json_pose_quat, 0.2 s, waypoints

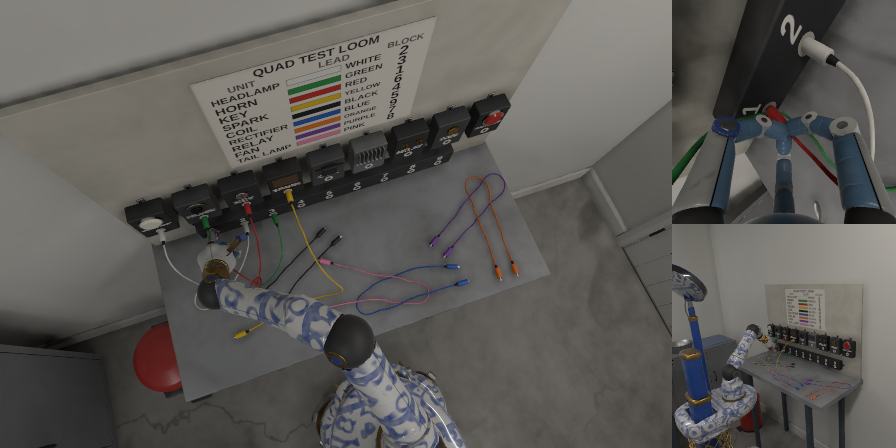R 677 312 67, 68 -1 -73, -73 -1 -68, 0, tips 0 -4 130, 8 6 134, -9 5 134. Base. Camera 259 120 1225, 30 -10 -95, -31 -95 0
{"arm": {"position": [0.677, 0.312, 0.067], "rotation": [0.257, -0.659, 0.657, -0.261], "gripper": 0.000, "thumb": [0.000, -0.004, 0.130], "index": [0.008, 0.006, 0.134], "middle": [-0.009, 0.005, 0.134]}, "base": [0.000, 0.000, 0.000]}

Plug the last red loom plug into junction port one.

{"arm": {"position": [0.687, 0.313, 0.065], "rotation": [0.258, -0.658, 0.657, -0.264], "gripper": 0.015, "thumb": [0.000, 0.009, 0.119], "index": [-0.017, -0.009, 0.108], "middle": [0.017, -0.010, 0.108]}}
